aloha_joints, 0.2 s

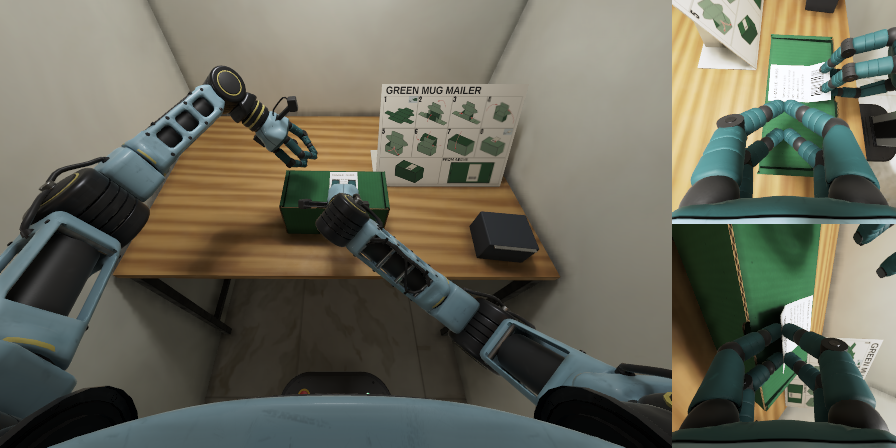R joints 28 8 -51 107 -16 -87 53, 541 -19 927, 79 -4 -61, 61 -3 79, 0, tips 19 -8 130, 19 5 131, -19 6 131, -19 -6 131. L joints 75 24 -65 53 106 -77 24, 619 71 983, 1 -67 -74, -100 -2 0, 0, tips 19 7 130, 19 -6 130, -19 -7 130, -19 6 131. Torso joints 695. Base. Head 0 54. Camera 127 0 1385, 58 0 -81, 0 -100 0
[1.311, 0.413, -1.141, 0.917, 1.851, -1.348, 0.411, 0.00, 0.019, 0.007, 0.130, 0.019, -0.006, 0.130, -0.019, -0.007, 0.130, -0.019, 0.006, 0.131, 0.480, 0.132, -0.897, 1.873, -0.283, -1.526, 0.922, 0.00, 0.019, -0.008, 0.130, 0.019, 0.005, 0.131, -0.019, 0.006, 0.131, -0.019, -0.006, 0.131, 0.695, 0.000, 0.000, 0.000, -0.001, 0.948]

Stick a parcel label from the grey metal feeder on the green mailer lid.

[1.310, 0.413, -1.141, 0.921, 1.851, -1.347, 0.414, 0.00, 0.019, 0.005, 0.129, 0.019, -0.003, 0.129, -0.019, -0.003, 0.129, -0.019, 0.003, 0.130, 0.480, 0.132, -0.898, 1.874, -0.283, -1.527, 0.922, 0.00, 0.019, -0.004, 0.129, 0.019, -0.001, 0.128, -0.019, 0.000, 0.128, -0.019, -0.001, 0.129, 0.695, 0.000, 0.000, 0.000, 0.002, 0.947]
